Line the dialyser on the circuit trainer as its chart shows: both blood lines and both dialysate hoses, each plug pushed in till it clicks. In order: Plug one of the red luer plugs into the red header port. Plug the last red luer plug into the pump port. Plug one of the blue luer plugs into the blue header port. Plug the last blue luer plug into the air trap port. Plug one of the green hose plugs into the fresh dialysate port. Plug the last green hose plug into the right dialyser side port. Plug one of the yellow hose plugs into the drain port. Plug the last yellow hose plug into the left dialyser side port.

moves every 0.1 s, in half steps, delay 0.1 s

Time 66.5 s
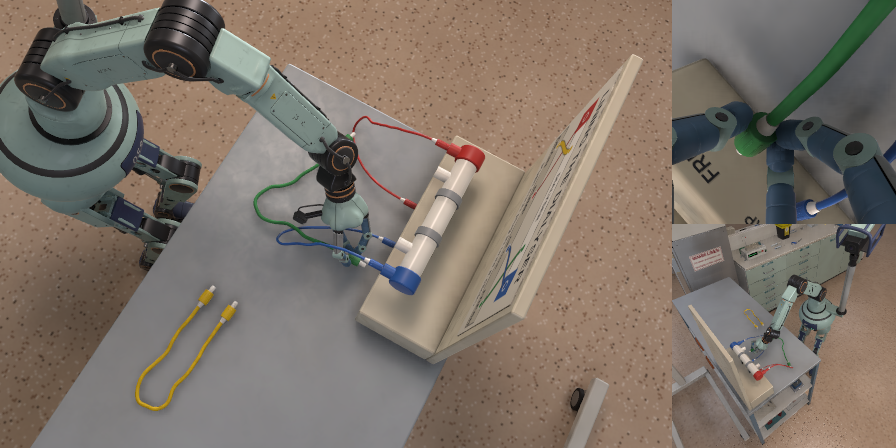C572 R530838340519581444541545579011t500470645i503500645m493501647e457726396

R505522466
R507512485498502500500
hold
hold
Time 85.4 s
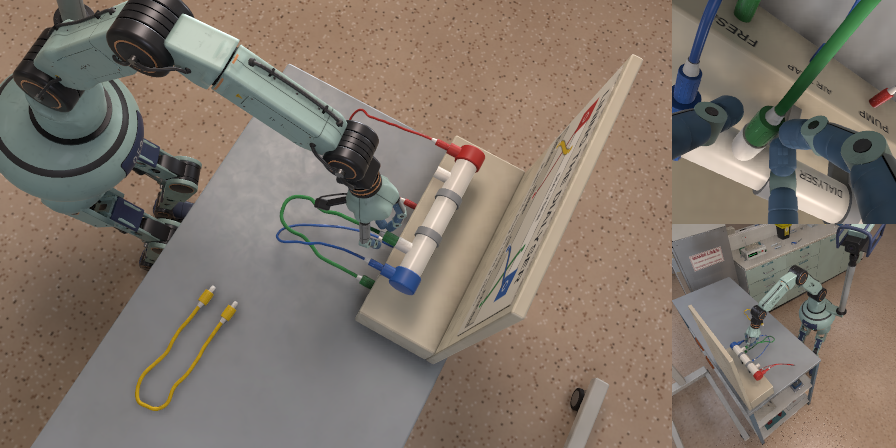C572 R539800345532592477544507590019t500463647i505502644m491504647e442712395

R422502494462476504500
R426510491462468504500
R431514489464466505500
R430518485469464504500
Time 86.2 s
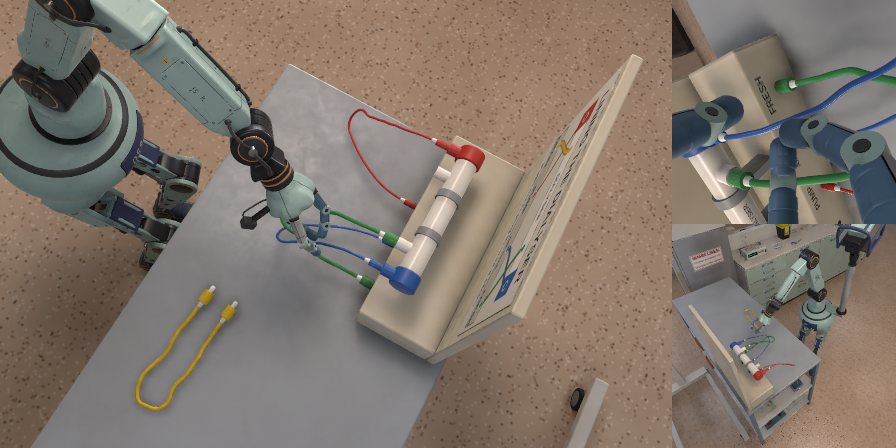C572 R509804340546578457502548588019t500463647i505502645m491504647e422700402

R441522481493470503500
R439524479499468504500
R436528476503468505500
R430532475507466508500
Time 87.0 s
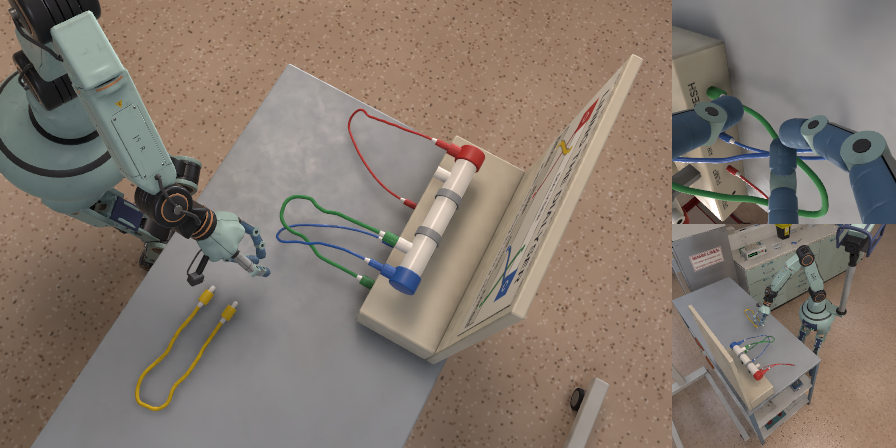C572 R481815331557581485456545578019t500463647i505502645m491504647e417700392

R431538467521464517500
R433536468521464519500
R435538468520462523500
R439542469520464523500
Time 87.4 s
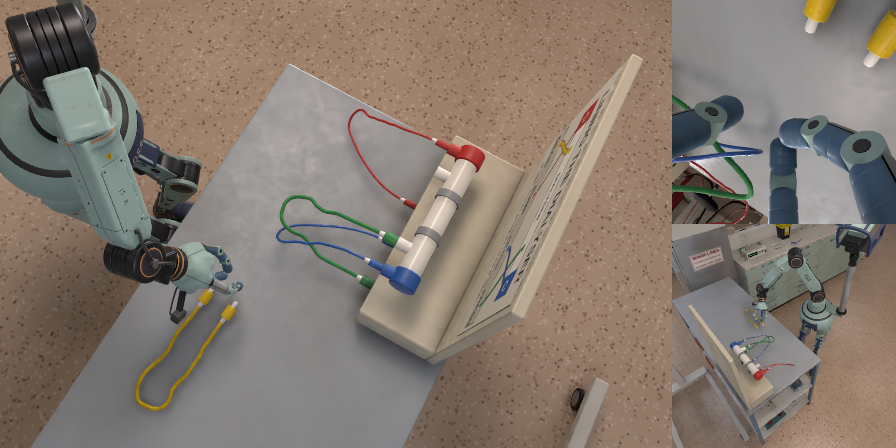C572 R463824324545587517429524566019t500463647i505502645m491504647e418709371

R443546472520468523500
R456542478517480518500
R474536486510492512500
R489522494505496507500
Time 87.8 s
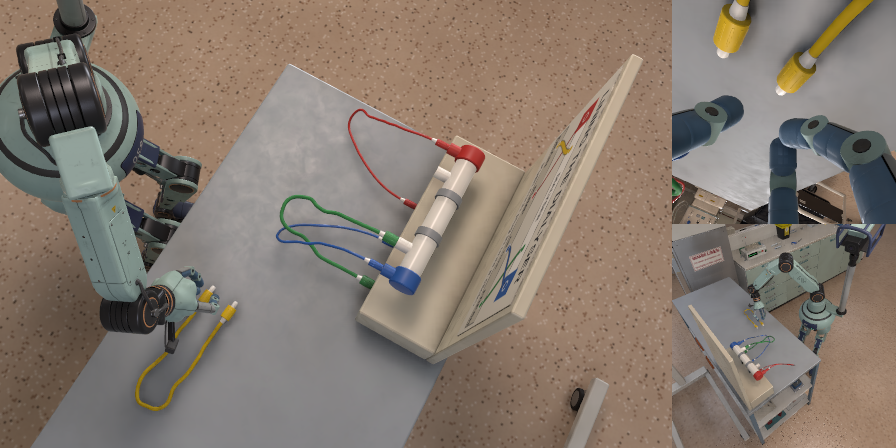C572 R452832319529589535416507553019t500463647i505502645m491504647e419717360

hold
R500500500500500500500
hold
R500502500
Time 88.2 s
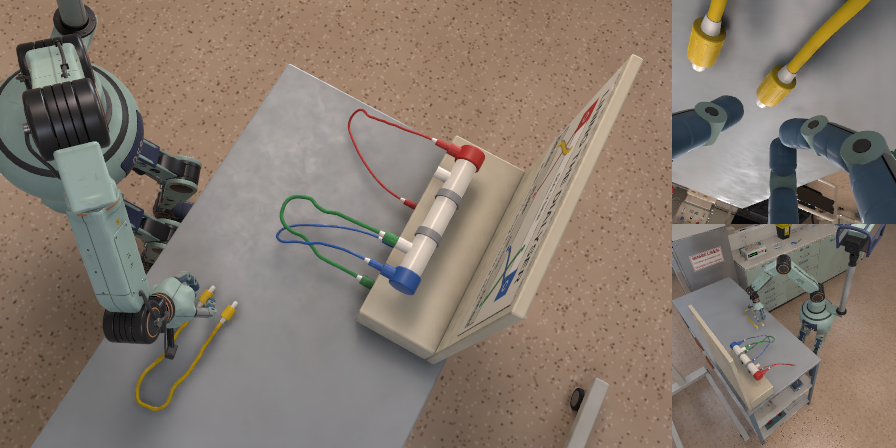C572 R451835319526589538414503552019t500463647i505502645m491504647e420720357

R500512500
R500524500
R500528500
R500528500
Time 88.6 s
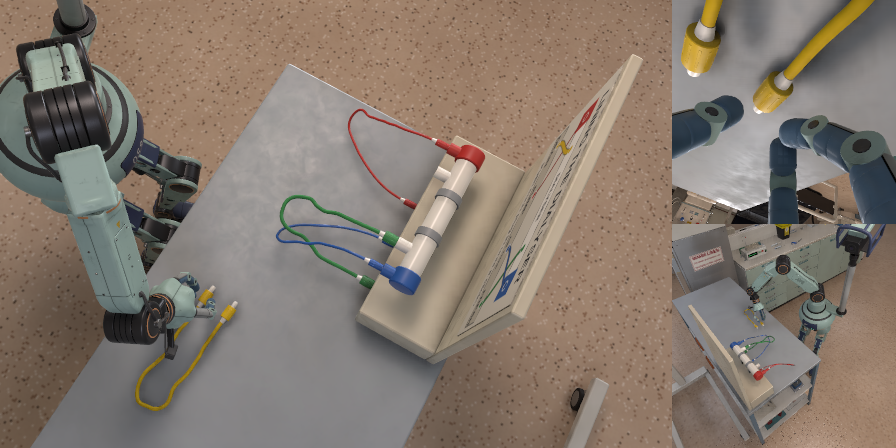C572 R451838319526589538415503552019t500463647i505502645m491504647e420721356

R500528500498500500500
R500526500
R500522500
R500518500
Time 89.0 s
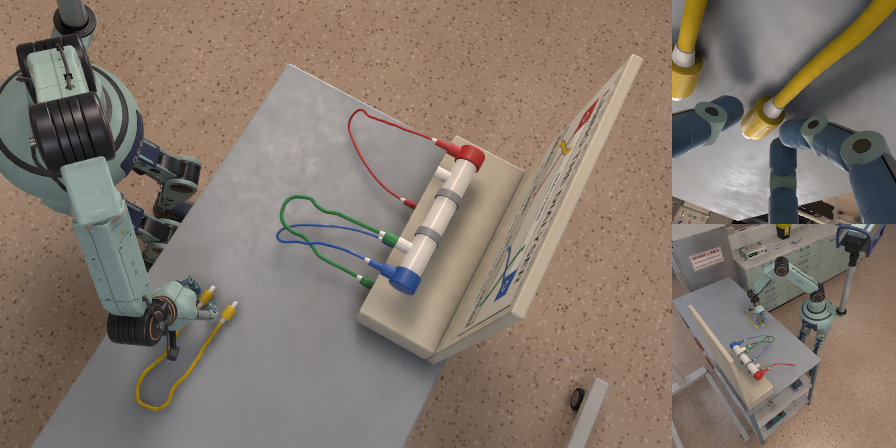C572 R451845319526589537415503552019t500463647i505502645m491504647e421724353

hold
R500504500
Rt500499500
Rt500499499
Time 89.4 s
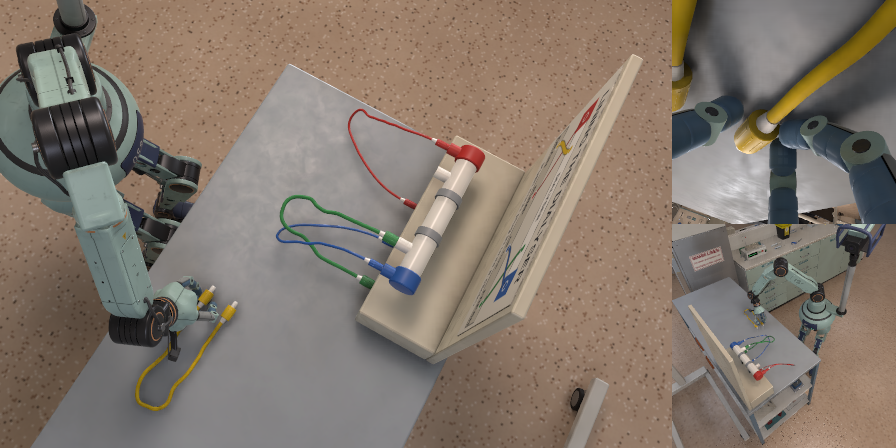C572 R451846319526589537415504552019t500463647i505502645m491504647e422725353

Rt500504500i500501502m504498500
Ri499500502m505498499
R500502500m505498499
Rt500505500
Rt500503499i498499499m508497496
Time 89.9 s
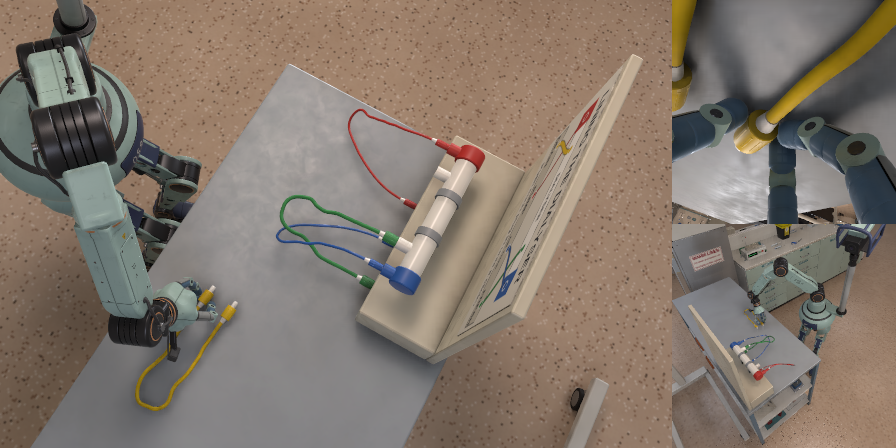C572 R450846319526589537415504552015t500466647i504502646m491503648e422725352

Rt500515495i485491489m521489485
Rt500525489i473485476m533483472
Rt500529486i469483469m536481465
Rm535482467
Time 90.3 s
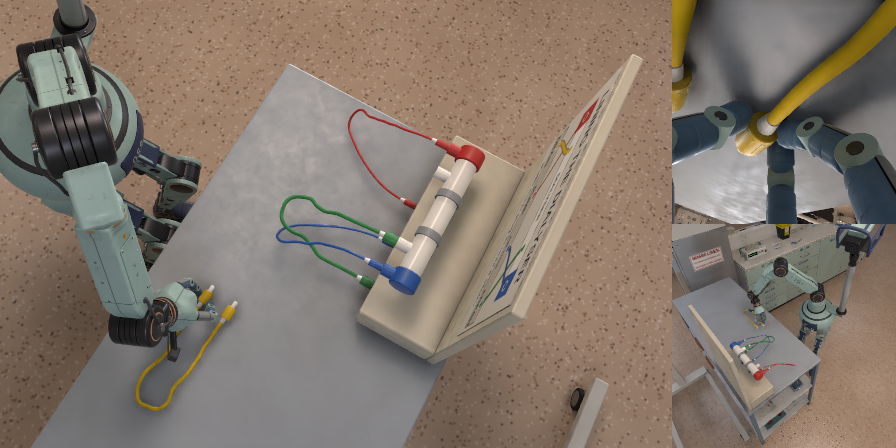C572 R451846319526589537415504552011t500470646i503501645m493501647e422725352

Rt500526488i470484472m535483468
Rt500520492i476487480m529486477
Rt500519493i477488482m528487479
R500502500
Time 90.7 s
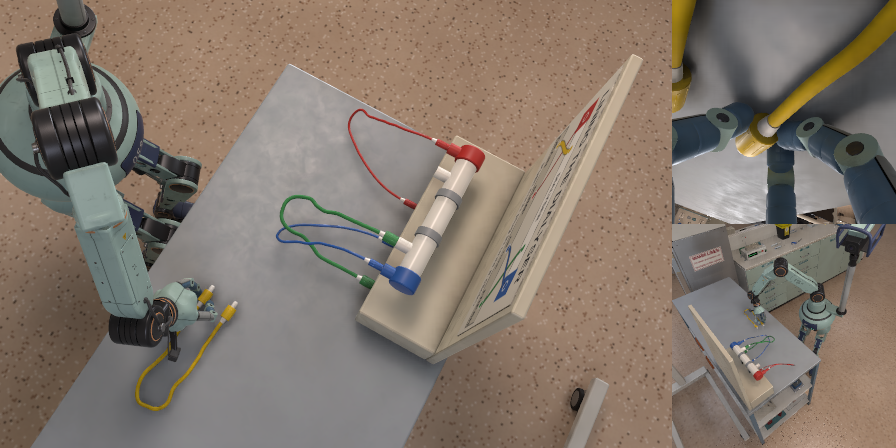C572 R451846319526589537415504552010t500470645i503501645m493501647e422725352

hold
Rt500522491i474486478m531485474
R500500500t500526488i470483472m535482468
R503482507498500500500t500527488i469483470m536482466
R505460515495502497500i470483472m535483468
R513448533489512496500t500520492i476487480m529486476
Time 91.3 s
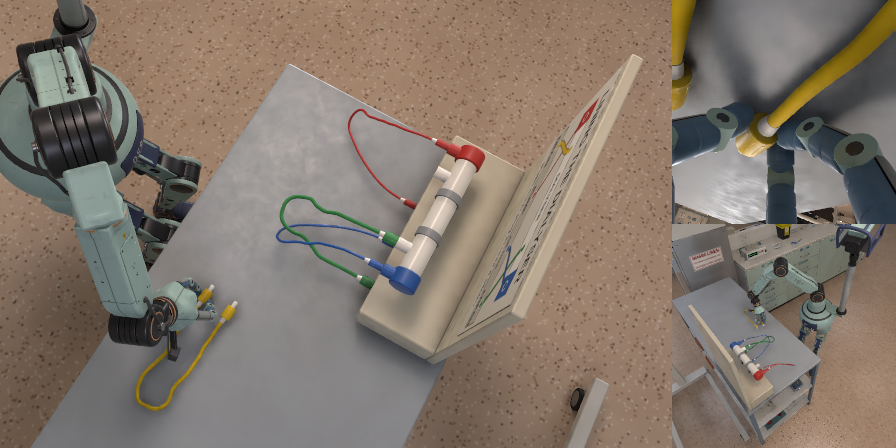C572 R451844319527590536415505552010t500471645i503501645m494501647e421721356

R520448549487524495500t500519493i477487481m528487478
R524456558485530495500
R524466558485530495500
R526472559483530494500
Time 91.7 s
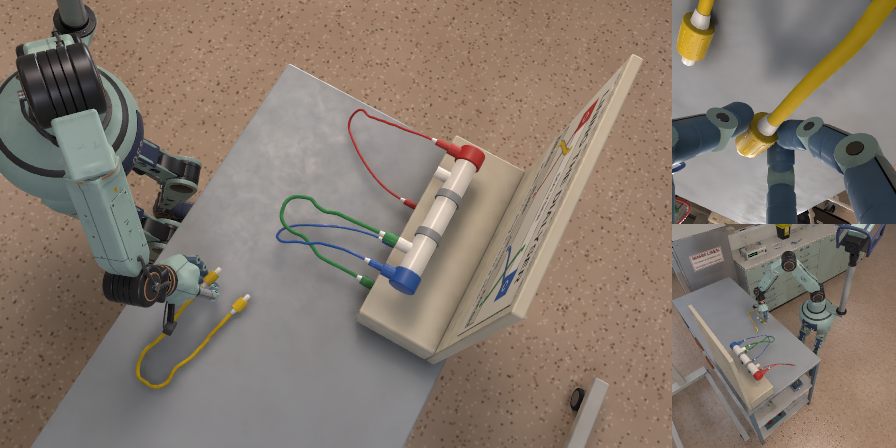C572 R455834328534591523424513563010t500470646i503501645m493501647e419711369

R530476562482530496500
R533476566482530498500
R537478569480528498500t500522490i474486477m531485474
R542478572480526496500
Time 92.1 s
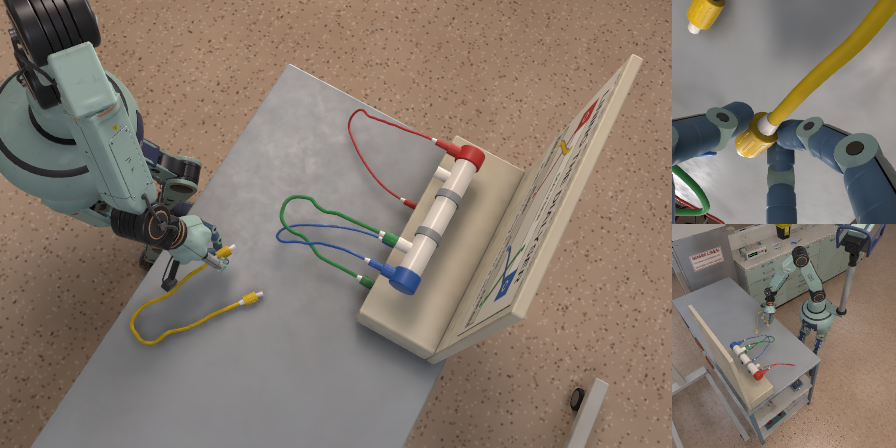C572 R463828343539592499443526578010t500470646i503501645m493501647e416699393

R545478575480524496500t500519492i477487481m528487478
R547478575480520496500t500519493
R548478573483518494500t500522491i474486477m531485474
R552478572487518495500t500525489i471484474m533483470
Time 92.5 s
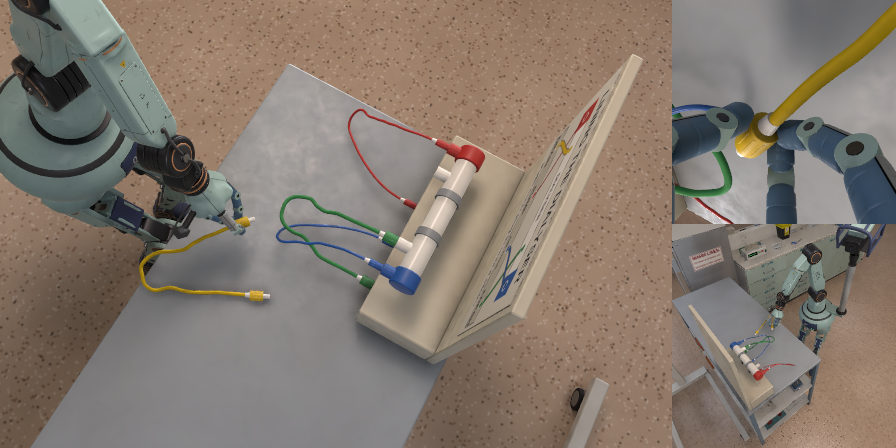C572 R471824356539590480456538581010t500470645i503501645m493501647e412696405

R555478571489518496500t500527487i469483470m536482466
R562476572491518496500
R567474578491520496500t500527487
R569474578493522494500
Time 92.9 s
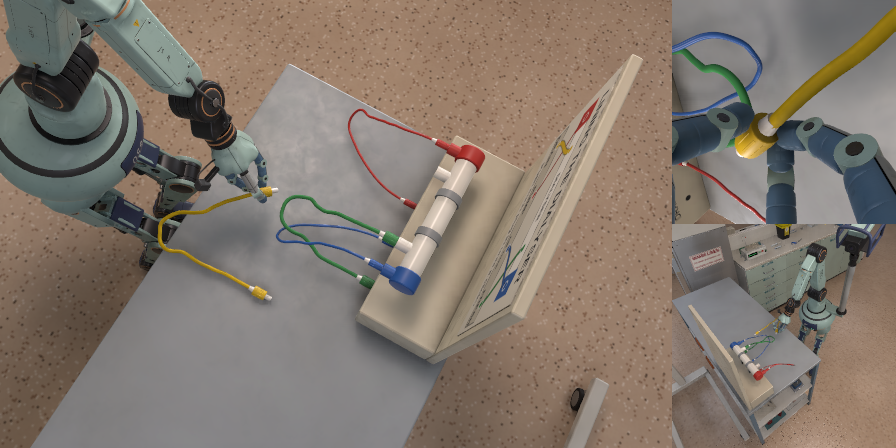C572 R483819372538586466469547583010t500471645i503501645m493501647e410695410

R572472575497524495500
R575474573499528496500
R575474571501530496500
R574476567503528496500
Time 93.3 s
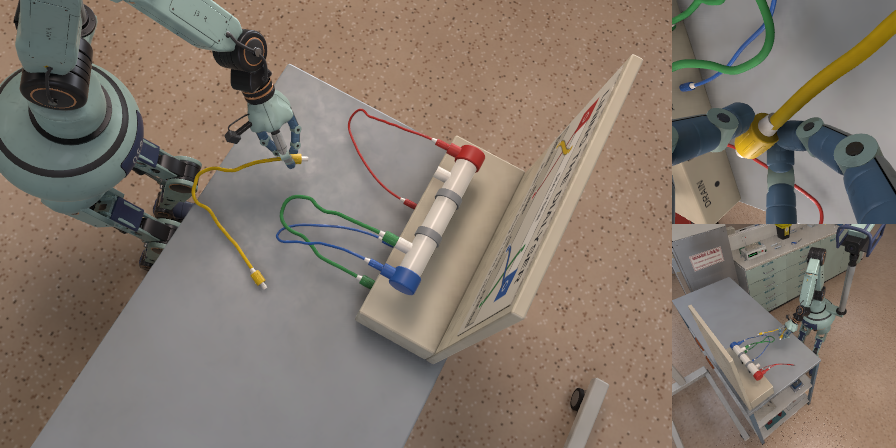C572 R499813388533583455487551585010t500471645i503501645m493501647e418697413

R574476565505528497500
R577476563507528495500
R579478562509528494500
R583480562512526492500
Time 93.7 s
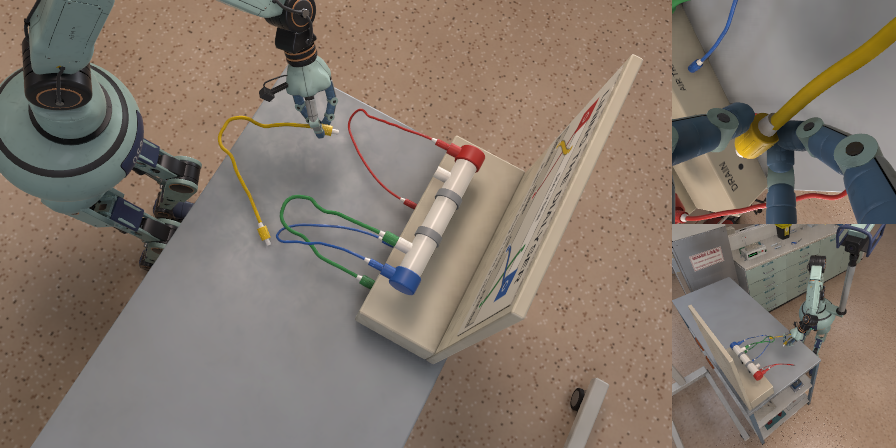C572 R515808403524584451508548587010t500471645i503501645m493501647e431703419

R587482561512520492500
R593486561508512489500
R600492558507504485500
R603512544505500485500
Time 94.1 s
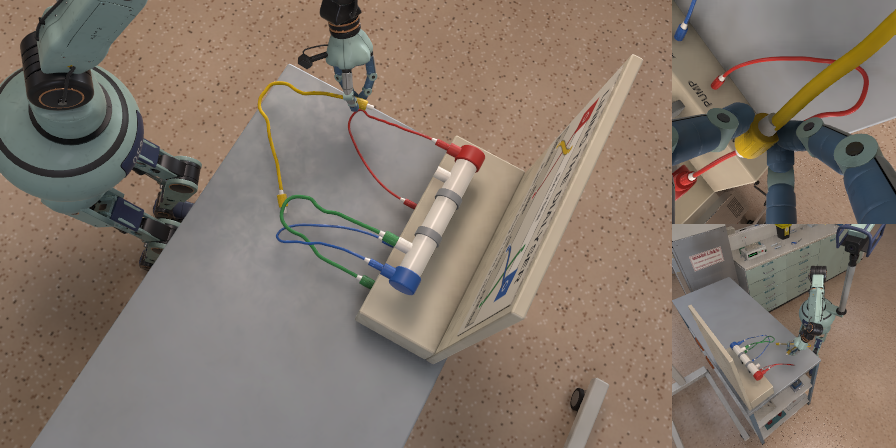C572 R534804416522586454524541588010t500471645i503501645m493501647e444712425

R601534525504500489500
R583564495501504494500
R561588464498508500500
R539596441495510503500
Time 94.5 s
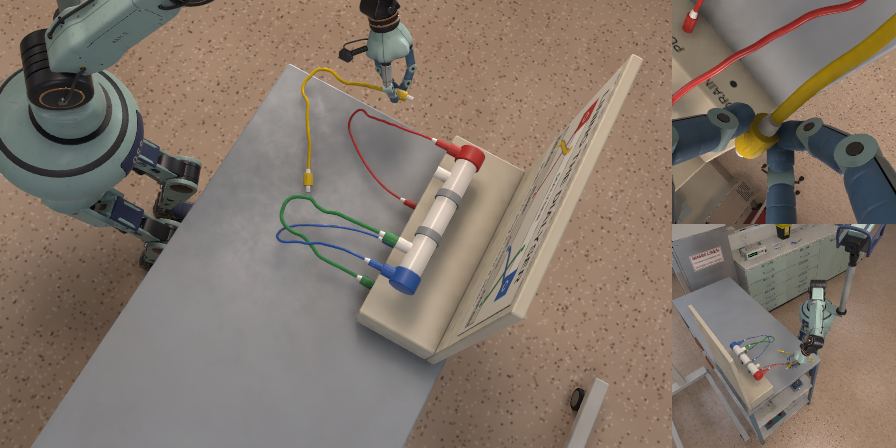C572 R555812422526586456529536589010t500471645i503501645m493501647e459727429

R525596430497510505500
R524592425497510504500
R527584428498510502500
R530564443498510500500
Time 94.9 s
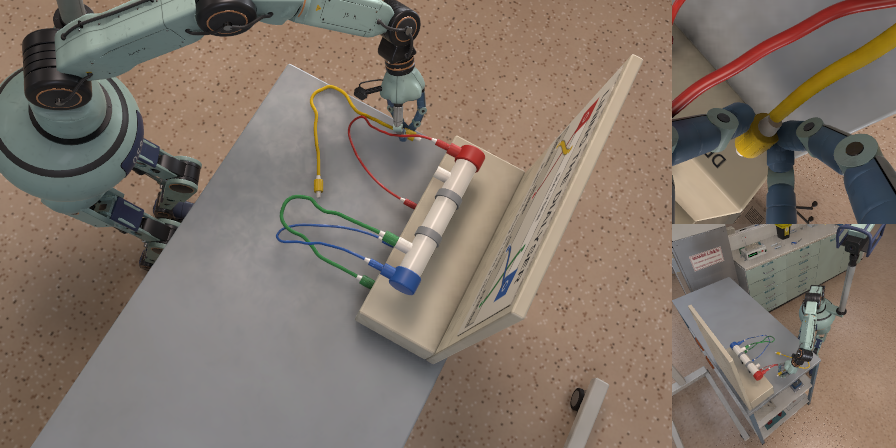C572 R562832408519586452535539585010t500471645i503501645m493501647e471743426

R529540461499506496500
R519518479
Rt500526488i470483472m535483468
R500500498500500498500t500520492i476486480m529486476
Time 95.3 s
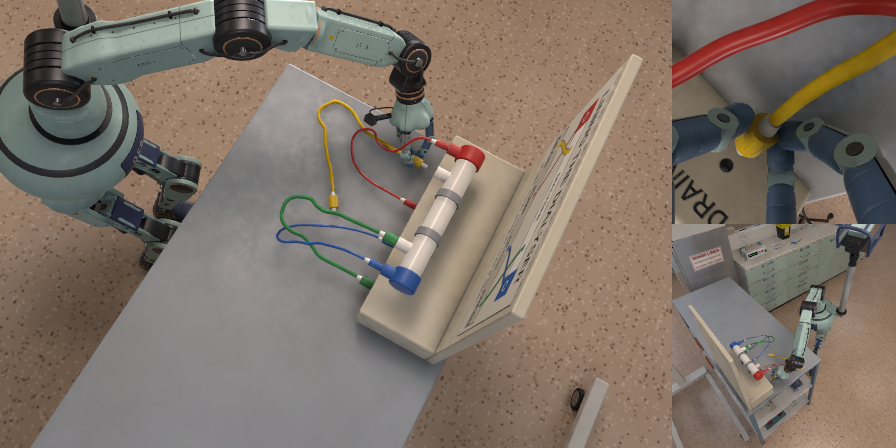C572 R567842399518585450539540583010t500471645i503501645m493501647e476754422

R500500500t500519493i477487481m528487478
hold
hold
hold
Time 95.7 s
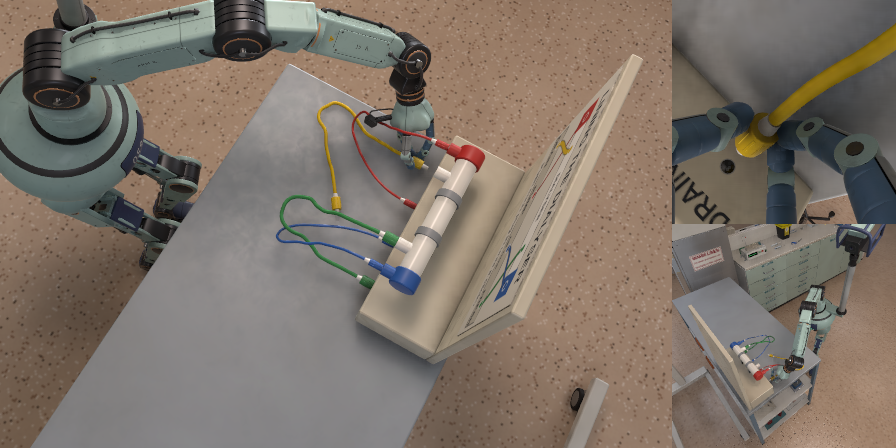C572 R567842399518585451540539583010t500470645i503501645m493501647e476754422

hold
hold
hold
hold
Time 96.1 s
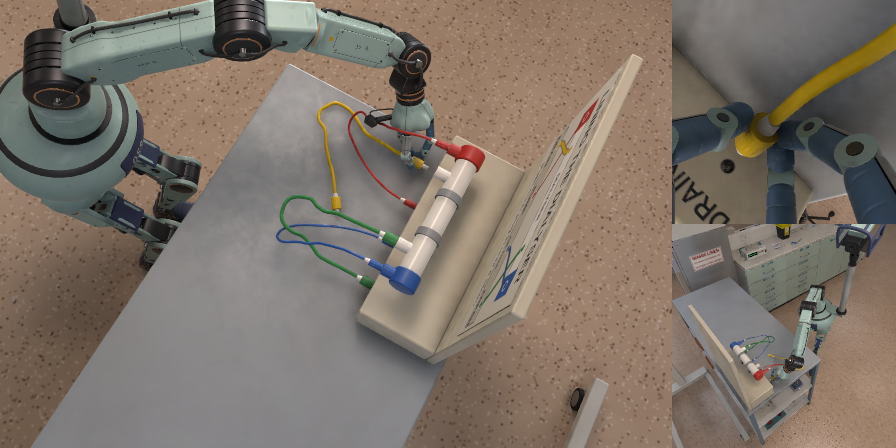C572 R567842399518585451540539583010t500470646i503501645m493501647e476754422

hold
R504494499498500500500
R511488498
R511490496498500498500
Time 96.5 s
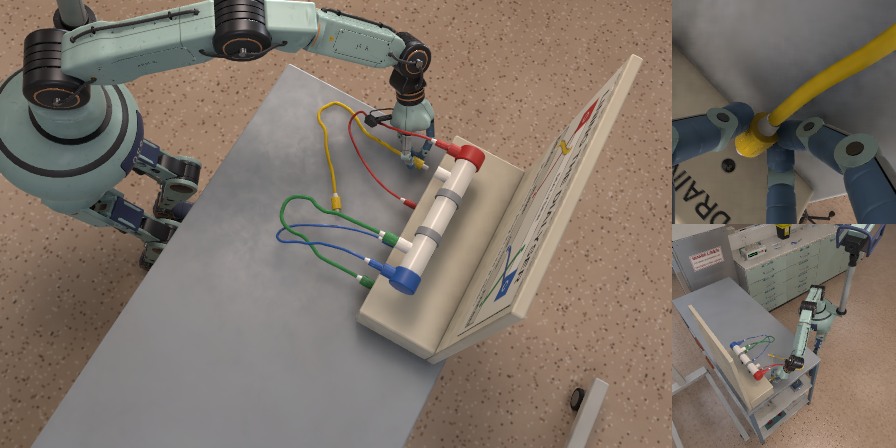C572 R568841399519585450540540583010t500470646i503501645m493501647e476754422

R509494494
R507496495
R507498497
R509500498
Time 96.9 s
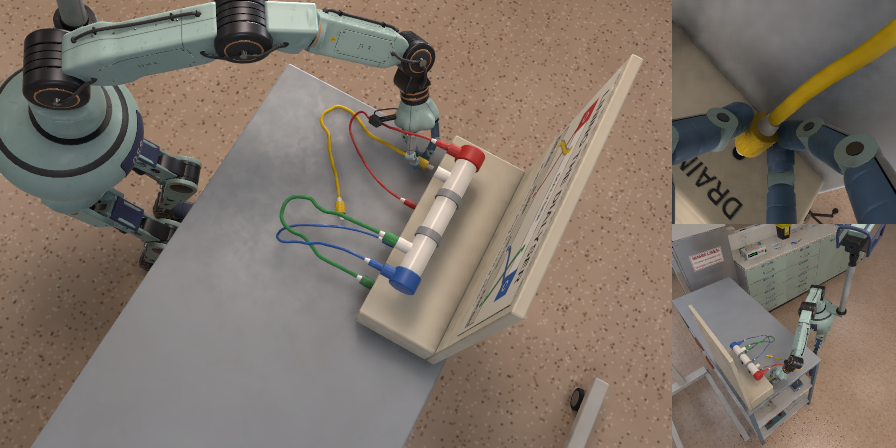C572 R570840398519584450541540582010t500470646i503501645m493501647e477756422

R509500496
R509500494
R509500494
hold
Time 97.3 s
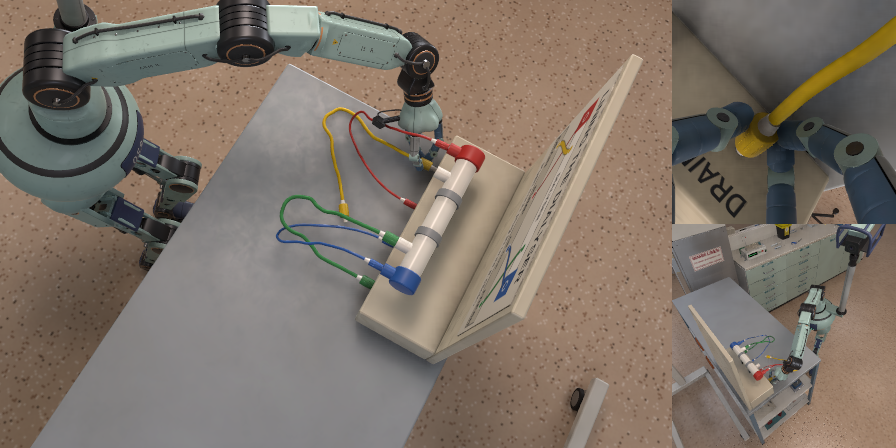C572 R572840397519584450540540582010t500470646i503501645m493501647e477758422

hold
Rt500522490i474486477m531485474
Rt500525489i471484474m533483470
R502500498t500528487i469483470m536482466
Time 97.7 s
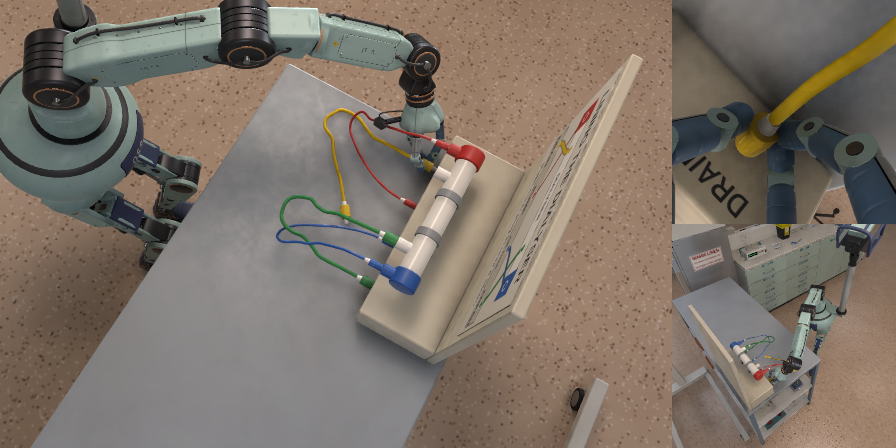C572 R572840397519584450541540582010t500470645i503501645m494501647e478759422

R507500495
R512500492
R516498491t500527487
R516500491
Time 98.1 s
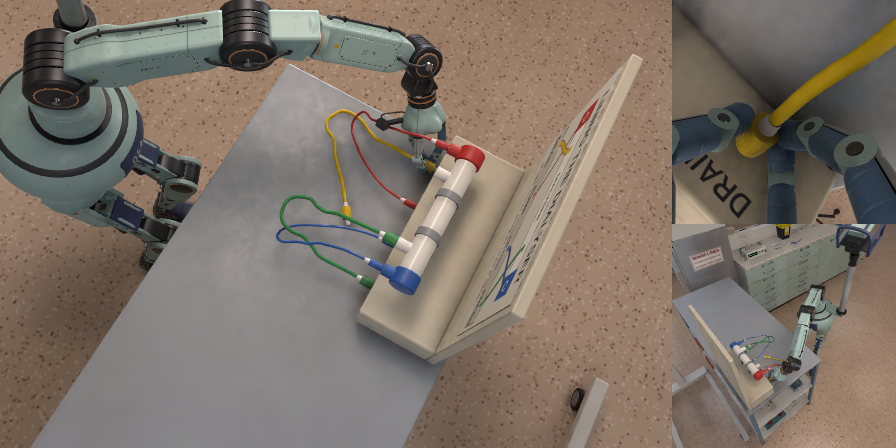C572 R574840396519584450541540582010t500471645i503501645m494501647e478761421

R516500491
R516500491
hold
hold
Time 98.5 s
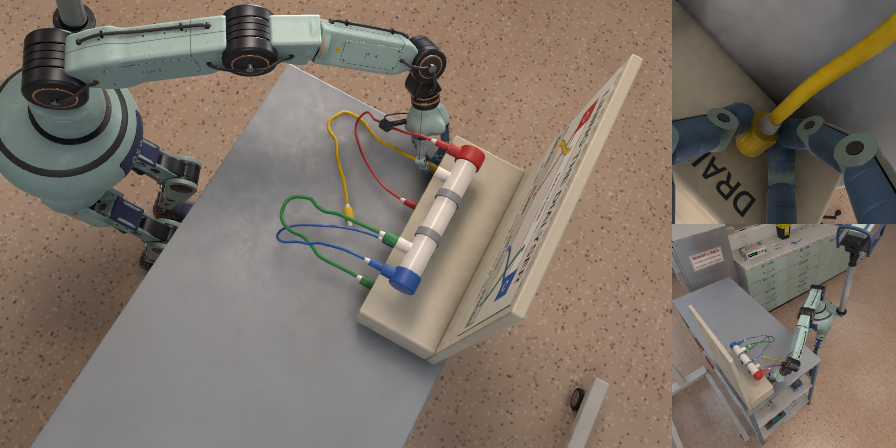C572 R575840396519584450541540582010t500471645i504501645m494501647e479765421

R507500497
R502500500
hold
R502500498
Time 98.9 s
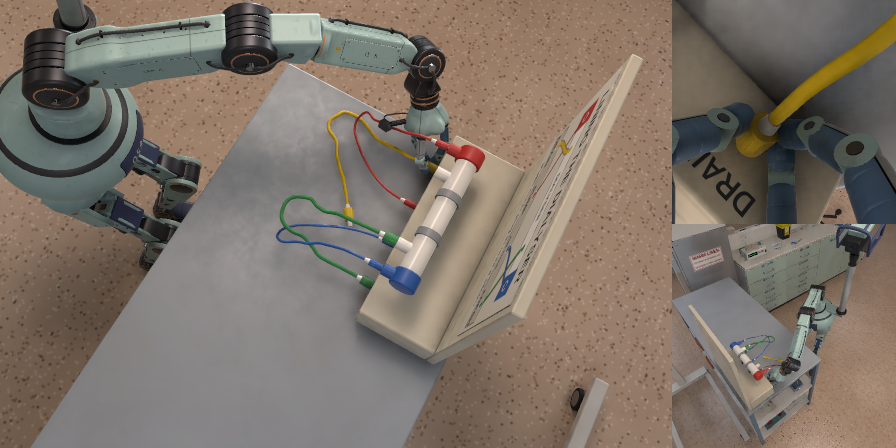C572 R575840396519584449541540582010t500471645i503501645m494501647e479764421

hold
hold
Rt500507498i483491487m520490485
Rt500492500i501501499m499503500
Rt500490500
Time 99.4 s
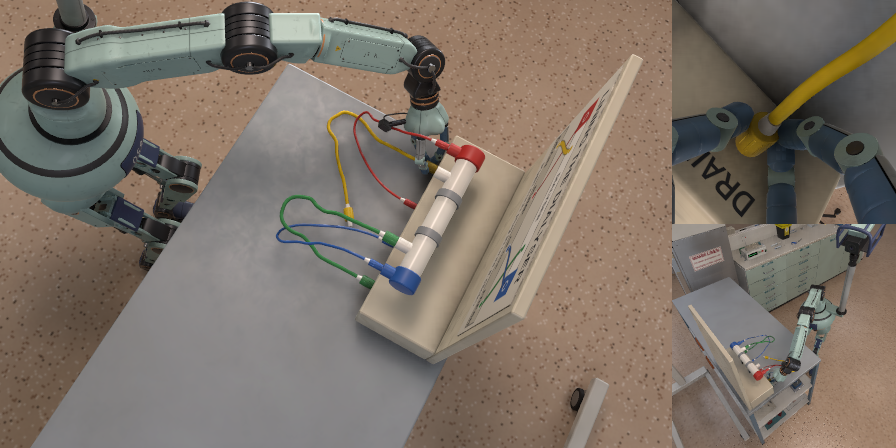C572 R575840396519584450541540582011t500469646i504501645m494501647e479764421

Rt500490499
Rt500499500m501502499
Rt500505500m501502499
Rt500507500
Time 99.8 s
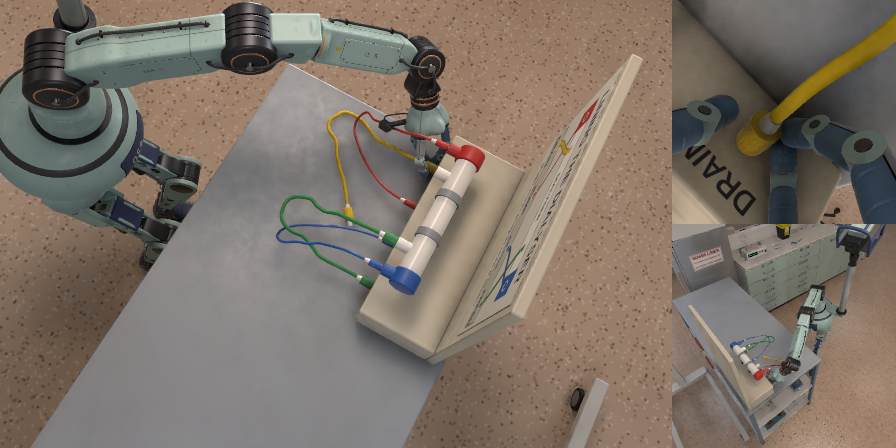C572 R575840395520584450540540582019t500461645i506503645m493504647e479764421

Rt500504500m501502498
Rm501501499
hold
Ri498499499m501499500
Rm501498501
R500498502m501497501
R495484515500498502500m501497501
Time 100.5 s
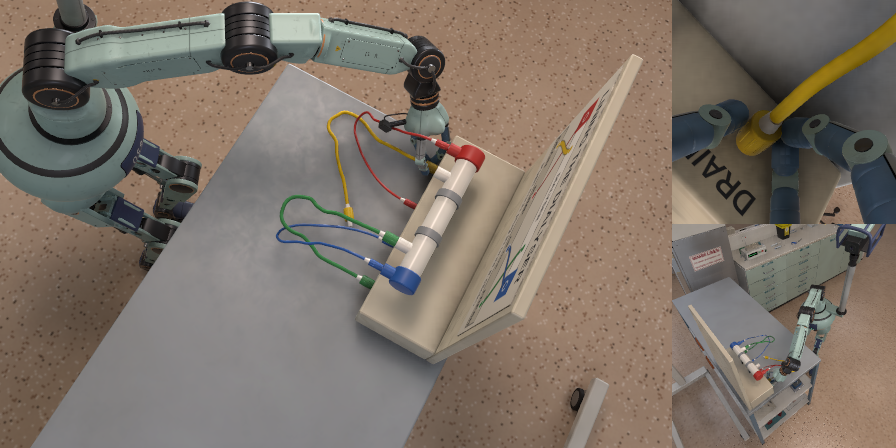C572 R575840396520584450540540582016t500467645i506503645m493505647e479763421

R489468534500494502500m502497500
R485454562502490500500m501500499
R481446582504488501500t500498501
R475436581505490497500t500497501
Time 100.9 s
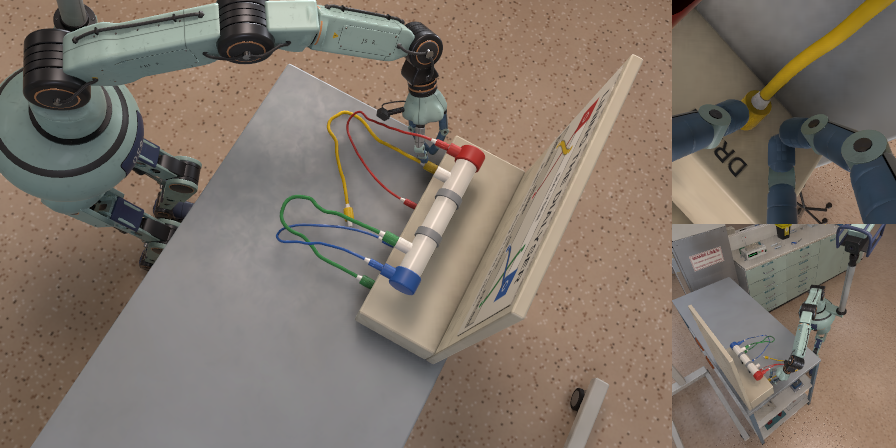C572 R573834403521584451536540584016t500467645i506502645m492502648e477756424

R466432564508496491500t500497501m501501499
R455432531513506486500
R446436505518514483500t500498500
R446446483518520483500t500499500
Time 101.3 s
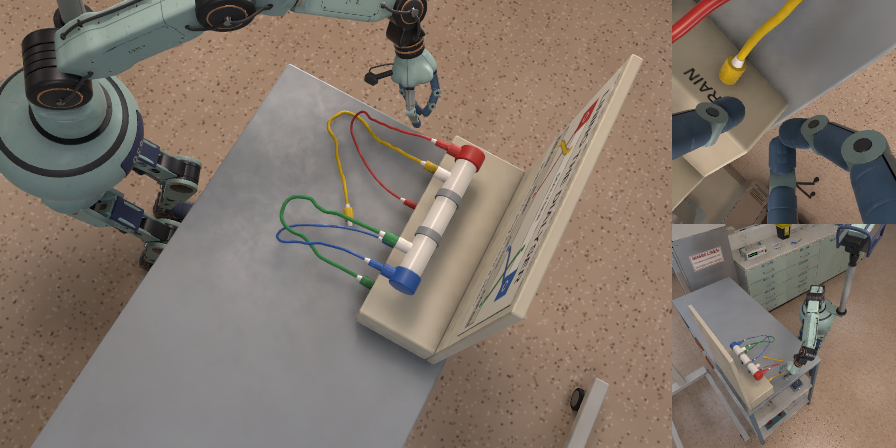C572 R566819417528585456537533587018t500464646i505502644m492504647e467738428

R449456473518524483500
R452466465515528485500
R455474460515530487500
R459484454515530489500
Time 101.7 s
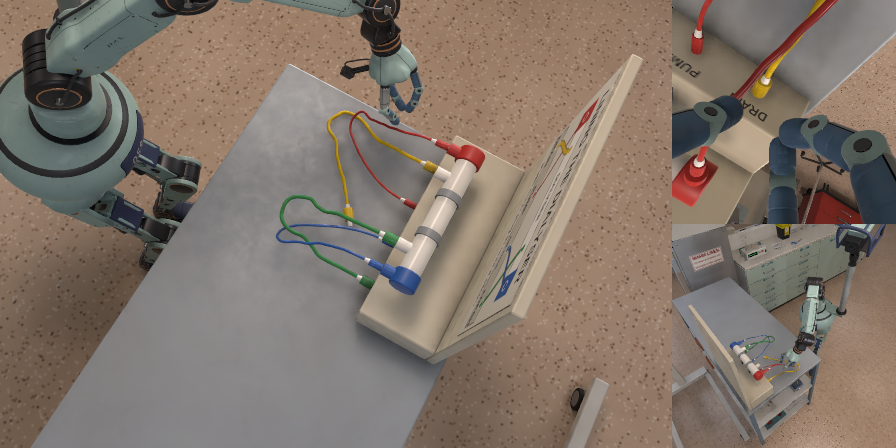C572 R555809412533586461555516582019t500463646i505502644m492504647e455721423

R459490451512532490500
R464500447510534492500
R466510446509534494500
R469520442507534495500
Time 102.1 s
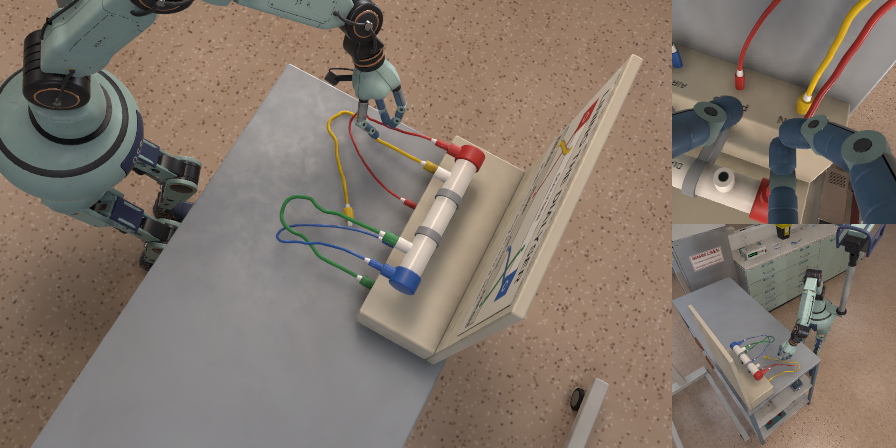C572 R546807401531587462574503567019t500463646i505502644m492504647e448714418

R474528439505534497500
R476536438504534499500
R479542436504534501500
R481550435502532502500
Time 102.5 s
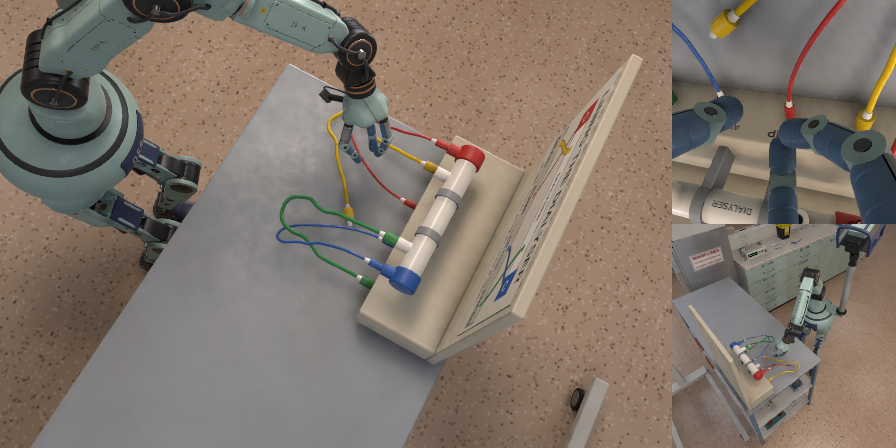C572 R539813388524588459589498546019t500463646i505502644m492504647e449715413

R483560437501532504500
R486566442501528506500
R488568448501522506500
R493560466499514506500
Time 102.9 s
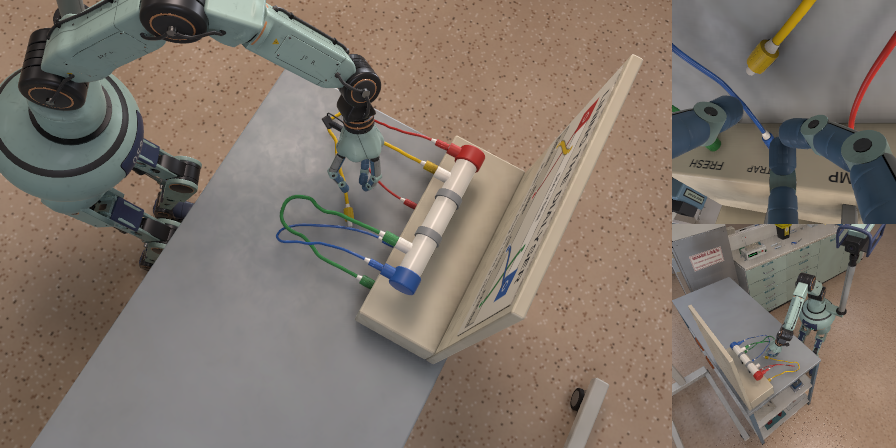C572 R535825374511589456597500524019t500463646i505502644m492504647e456722409

R497544483499506506500
R497526493
hold
hold
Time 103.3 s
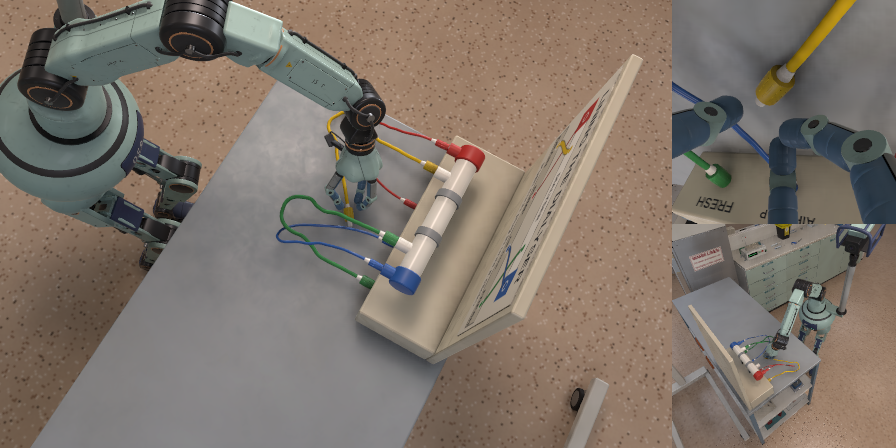C572 R534836369504589455598504517019t500463646i505502644m492504647e461728406

hold
R500512500
R500526500
R500530500
